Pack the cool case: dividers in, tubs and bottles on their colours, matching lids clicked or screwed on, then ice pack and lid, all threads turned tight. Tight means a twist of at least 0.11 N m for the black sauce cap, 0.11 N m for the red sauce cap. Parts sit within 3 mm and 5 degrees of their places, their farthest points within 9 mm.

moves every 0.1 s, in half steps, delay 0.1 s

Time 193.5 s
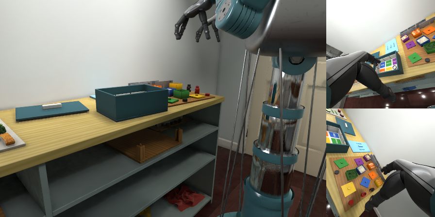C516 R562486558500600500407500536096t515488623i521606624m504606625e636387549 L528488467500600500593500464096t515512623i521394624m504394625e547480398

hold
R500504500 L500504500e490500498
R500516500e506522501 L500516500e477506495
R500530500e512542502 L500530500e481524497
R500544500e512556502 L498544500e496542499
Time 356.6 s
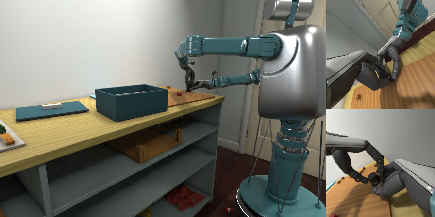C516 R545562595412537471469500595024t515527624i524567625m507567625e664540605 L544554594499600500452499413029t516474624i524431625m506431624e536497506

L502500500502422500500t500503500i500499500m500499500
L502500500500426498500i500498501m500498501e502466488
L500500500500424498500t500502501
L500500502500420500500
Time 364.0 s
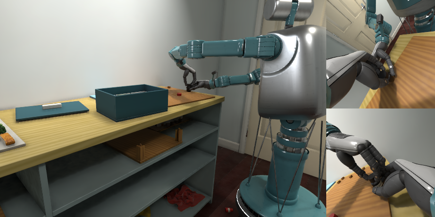C516 R545562595411537471469500595025t515527624i524567626m507567625e664540606 L544554594500600500407500463024t515473624i524435625m505435625e541500522

Rt500507498m500498499 L500500500502408500500t501505500e481482414
Rt500506499i500496499 L500500500502410500500m501496500
Rt500505499m499499500 L498500500502414500500
Rt501508498m499497499 L500500500502418498500t500498500
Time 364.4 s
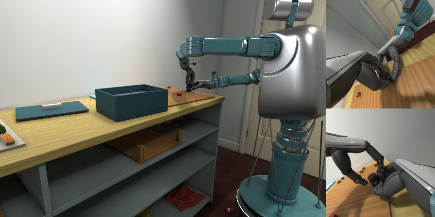C516 R545562595412537471469500595025t515527624i524567626m507567625e664540605 L544554594499600500449499414034t515478624i524429625m506430625e536497505

Ri499495498 L500500500502422498500t500496500i500501500m500501500e499470480
L502500500500424498500t500490498i499504499m500504499e501484492
Rt501510498i499494499m500496499 L500500502500432500500t500497500i500501500m500501500
Rt501515496i499492498m500494498 L498500502502458500500t500503501
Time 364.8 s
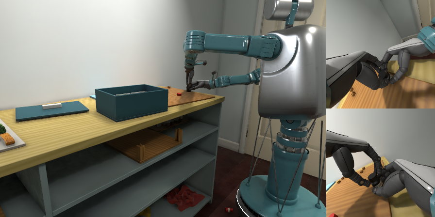C516 R545562595412537471469500595025t516527624i524567625m506567625e664540605 L544554594500600499510499400026t516472623i524431625m506431624e536492500

Rt501518495i499490498m500492498
Rt501516496m500493498 Lt500503500
Rt501515496i498491498
Rt501512497i499493498m500495498 Lt500498500
Rt500509498i499494498m500496499 Lt500495500i500504500m500504500
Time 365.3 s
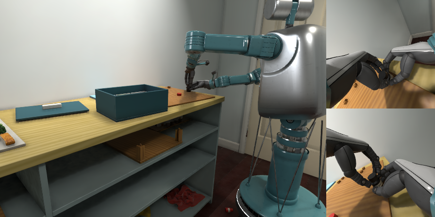C516 R545562595412537471469500595024t516527624i524567626m507566625e664540605 L544554594500600500522500402031t515477624i524430625m506430625e536492500

Rt500508498i499495498m500497499 L500502500
Rt500507498 Lt500496500i500504500m500504500
Rt500508498 L500502500t500495499i500501500m500501500
Rt501512498i499493499m500495499 L500502500498522500500t501484495i499505498m500506497
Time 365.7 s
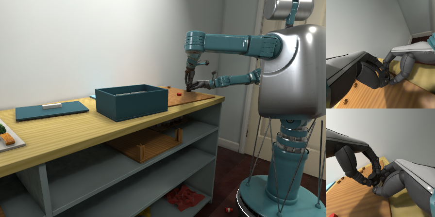C516 R545562595412537471469500595025t516527624i524567625m507567625e664540605 L544554594500600500522500402024t516473624i524434625m506433625e536492500

Rt501516496i499491498m499493498 L500502498498552500500t503471489i498512496m499512495
Rt501517495i499490497 L498502500500568500500t503466485i498516495m499516493
Rt501513496i499492498m500494498 L498500500502550500500
Rt500510497i499493498m500496498 L500500502502524500500t503467485i497517494m500517493
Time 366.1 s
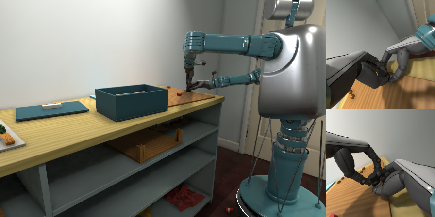C516 R545562595411537472469500595024t516528624i524567625m506566625e664540605 L544555594500600499492499400018t516468623i524435625m506434624e536493500

Rt500509498i499494499m500496499
Ri499493499 Lt502469486i497516494m500516493
Rt500512497i499492498m500495498 Lt502471488i498515495m500515494
Rt500511497m500495498 L500500500500512500500t502474490i498513496m500513495
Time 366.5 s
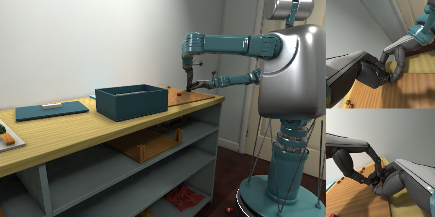C516 R545562595411537472470500595025t516527624i524567626m506567625e664540605 L544555594500600500482500402018t516468624i523436625m506435624e536494500

Rt500509498i499494499m500496499 L500500500498540500500t501475490i498512496
Ri499494499 L500500502500568500500t501477491m499512495
L500500502500584500500t500478492i499511497m499511496
L500500500502584500500
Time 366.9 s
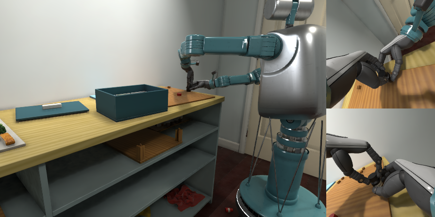C516 R545562595411537472470500595025t516527624i523567626m507567625e664540605 L544554594500600499458499409019t517469624i523435625m506435625e536497503

Rt499508498m500497499 L502500500502556500500t499477492
Rt499507499i500495499m500499500 L502500500500524500500i498512496
Rt499506499i500496499
Lt498478492i498510497
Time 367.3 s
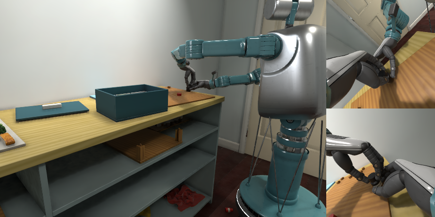C516 R545562595411537472470500595024t516527624i523567626m507566625e664540605 L544554594500600501425500433018t518469624i524436625m505435625e538500511

Rt499505499m500499500
Rt499503499i500497499m500500501 L500500502500512500500t497479492
L500502502500534500500
Rt499502499 L500502502500538500500
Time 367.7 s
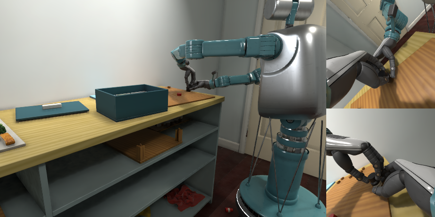C516 R545562595411537472470500595025t516527625i524567626m507567625e664540605 L544554594500600500423500436018t518469624i523436625m505435625e538500512

Rt499505499m500498499 L502500502500522500500
Rt500508498i499494499m500496498 L502500500t496478491m501511495
Rt500511497i499493498m500495497 L500500500500502502500
Rt500513497i499492498m500494498
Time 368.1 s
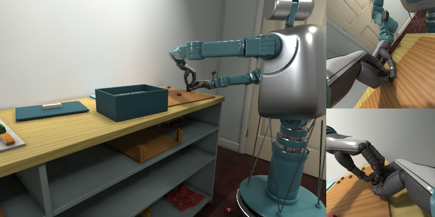C516 R545562595411537472470500595025t515527624i524567625m507567625e664540605 L544554594501600500413501450019t516469624i523436625m505435625e539501517

Rt500514496i499492498 L500500500500508502500t498476491i499511496m500513494
Rt501516496i499491498m499493498 L498502500498542502500
L498502500498574500500
Rt500515496 L500500502500560500500t498474490m500513494
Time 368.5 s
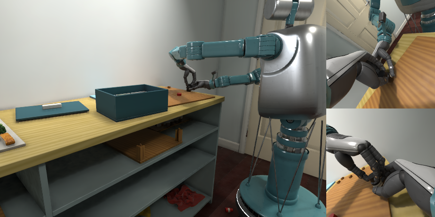C516 R545562595411537472470500595024t516527624i524567625m507566625e664540605 L544554594500600500408500461018t516469624i524437625m506435625e541501521

Rt499513496i499492498m500496499 L502500500500526500500i498511496
Rt499511497i499494499m500497500 Lt497473489m500514494
Rt499510498m500498500
Rt499509498i499495499
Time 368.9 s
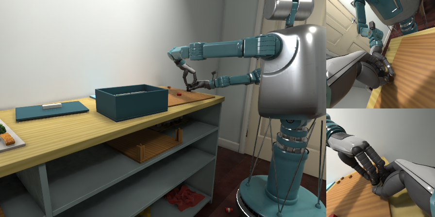C516 R545562595411537472470500595024t516527624i524566625m506565625e664540605 L544554594501600501401501486018t517469624i524437624m506435625e544502530

Rt498508498i500496499m501499500 Lt498486496i499505499m500507498
Rt498506498 L500498500t501500500i500500501m500501500
Ri500497499m501500500 L500498502500482502500t500501500i500499500m500499500
Rt499506499m500499500 L498500500500446502500t499501499i500499499m500499499e469494440
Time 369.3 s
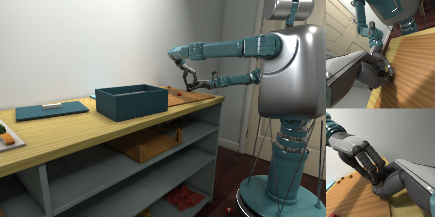C516 R545562595411537472470500595025t515526624i524567626m507566625e664540605 L544554594500600500401501486020t518470624i524436625m506434625e544502530

Rt500509498i499495499m499497499 L498500498500418500500t498501499i500498499m500498499
Rt500513497i499491498m499493498 L498500498500408498500t499502500i500498500m500498500
Rt501515496i499490498m500492498 L500498500502408500500t499507500i499494500m500495500
L500500500502408500500t499506501i499493501e484478421
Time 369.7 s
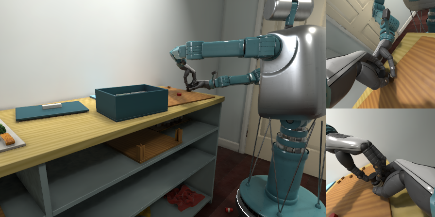C516 R545562595412537471469500595025t515527624i524567626m506567625e664540605 L544554594500600499419499441025t517472623i525433625m506432625e538501514

Rt502513497i499492498m500494498 L500498500502410500500m500498501
Rt501511497i499493498m499495498 L500500500500414500500i500499501m500499501
Rt501508498i499495498m499496498 L500502500500420498500t499499500i501500500m500499501
Rt501507499i499496499m500497499 L500502500502422498500t500493499i500503499m500502499
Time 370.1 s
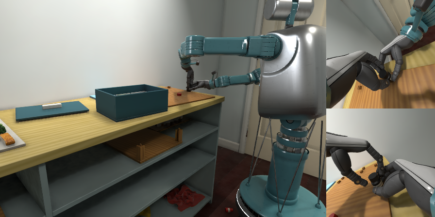C516 R545562595412537471469500595024t515527624i524567626m507567626e664540605 L544554594499600500464499407035t516478624i524427625m507429625e536496501

L500500500502424500500t500499500i500502500m500501500e499500494
Rt502512498i499494499m500495499 L500498502502446500500t500494499i499504499m500503499
Rt502511497 Lt499502500i500501500m500500501
Rt501508498i499495499m500496499
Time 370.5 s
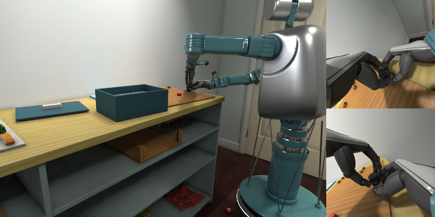C516 R545562595412537471469500595025t515527625i524567626m507567625e664541606 L544554594500600500520500402029t516474624i524430625m507430625e536495499

Rt500506498m500498499 Lt500503501
Rt500505499i499496499
Rt500504499i500497499m500499499 Lt500497500i500503500m500505499
Rt501507498i500496499m500497499 Lt500495500i500504500m500506499
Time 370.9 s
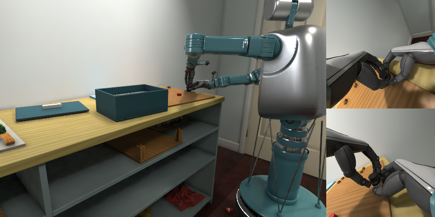C516 R545562595412537471469500595025t515526624i524567626m507567625e664540606 L544554594500600500521500402031t515476624i524430625m507430626e535495499

Rt501510498i499495499m500496499 L500502500
Rt502513497i499493498m499495498 Li499500500m500501500
Rt502515496i499492498m499494498 L500502498500512500500t501485496i499506499m499506498
L500502498498540500500t503473490i498512496m499512495e500494498
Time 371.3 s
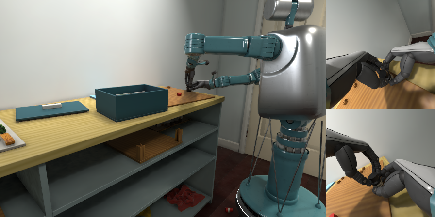C516 R545562595412537471469500595025t515527624i524567626m507567625e664540606 L544554594500600500521500402024t515473624i524434625m507435625e536495500

Rt502514496 L498502498498566500500i499513496
Rt501513497 L498500502500560500500t502475491i498515496m500513495
L500500502502532500500t500478492m500512496
Ri499493498m500496499 Lt498478492m500510496
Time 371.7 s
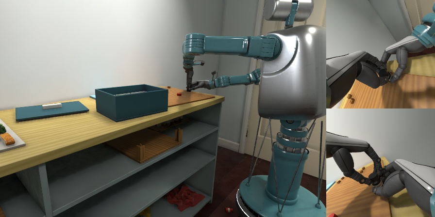C516 R545562595411537472469500595024t516527624i524567625m506566625e664541606 L544555594500600499490499400018t518468623i524433625m506437624e535495500

Rt501512497 Lt497475490i498515495m500510496
Ri499495499m500497500
Rt500510498 L500500500500506500500
L500500500500528500500t496476491
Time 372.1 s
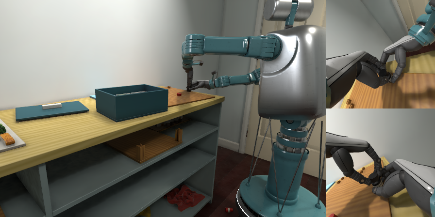C516 R545562595411537472470500595024t516526624i524566625m506566625e664541606 L544554594500600500483500402018t519469624i523434625m506438624e536495500

Rt500509498i499496499m500498499 L500502500500548500500t496477491i499514495
Rt500508498i500497499 L500502500500538500500t495478492m500509496
Rt499506499i500498500m500499500 L500500500t495479492i499513496m500508496
L500498500500504500500t496480493i498512497
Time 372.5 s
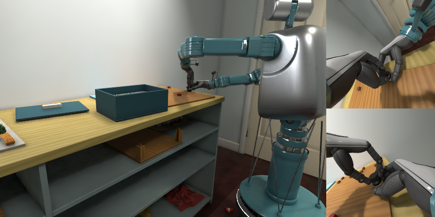C516 R545562595411537472470500595025t516526625i523565625m506566625e664541605 L544555594500600500460500408018t517469624i524434625m506437625e536498502

Rt499507499 Li498511497
Rt499506498 L500500500t499481493m500510496
Rt499505498i500498499
Rt499503499m500499500 L498500500500522500500
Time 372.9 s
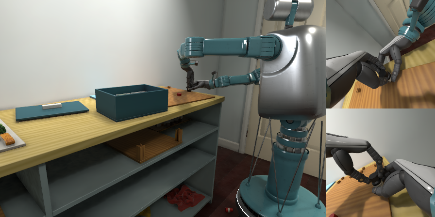C516 R545562595411537472470500595025t516526625i524566626m506567625e664541605 L544554594500600500459500409019t515469624i525435625m506436625e536498503

Rt499504499 L498500498500562502500t499479493i498512497m499511496
Rt500509498i500497499m500497499 L498502500500594500500t499481493m499510496
Rt500514497i499494499m500495498 L500500502500608500500t499484495i498509497m500508497
Rt501516496i499493499m500494498 L502500502500592500500t500483494i498509497m500509496
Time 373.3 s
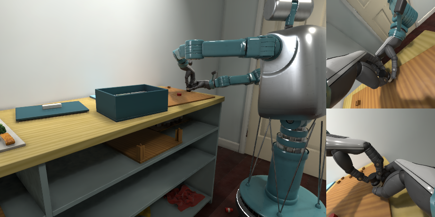C516 R545562595411537472470500595025t515526624i524566625m506567625e664541606 L543554594500600500428500430019t514469624i525435625m506436625e537501510

Ri499492498 L504500499500552500500t501480493i498510496m500510496
Rt501513496i499493498m500497499 Lt500479493i498511497
Rt500511498i499495499m500498500 Lt499477492i498512496m500510496
Rt500509498i499496499m500499500 Lt499475491i498513496
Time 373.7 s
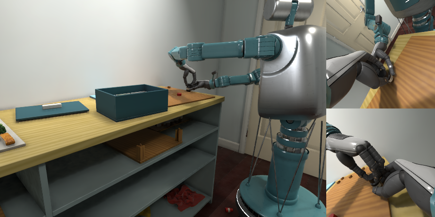C516 R546562595411537472470500595023t515526624i524565625m506565624e664541606 L544554594500600501406501466019t516470624i524435625m506437624e541503522

Ri500497499m500500501 Lt499480493i498510497m500508497
Rt500507498 Lt499492498i499504499m500503499
Rt500506499i500498500m500501501 L500498500500496500500t500501500i500499500m500499500
L500498502500468500500t500501500i500499500m500499500
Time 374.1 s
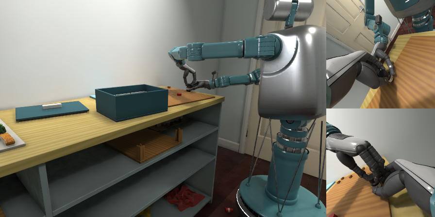C516 R545562595411537472470500595025t515526625i524566625m506566625e664541606 L544554594500600501406500466019t516470624i524435625m507437625e541503522

Rt500508498m500499499 L500500500500432500500t500501500i500498500m500498500
Rt500506498m500498499 L500500498500412500500t500501500i500498500m500498500e477488414
Rt501504499 L500500498500408500500t500504500i500495500m500494500
Rt501505499i499496499 L500500500502412500500t500506500m500493500
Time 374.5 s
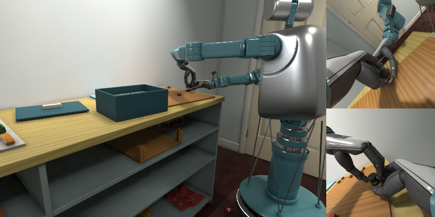C516 R545562595412537471469500595025t515527624i524567626m506567625e664540606 L544554594499600500421499438024t516473624i524433625m507435625e537502511

Rt501510498i499494498m500496499 L502500500502414500500m500495500
Rt501513497i499493498m500495499 L500498500502418498500t500502500e495472468
Ri499493498 L502500500500420498500
L502502500500418498500t500498500e499492494
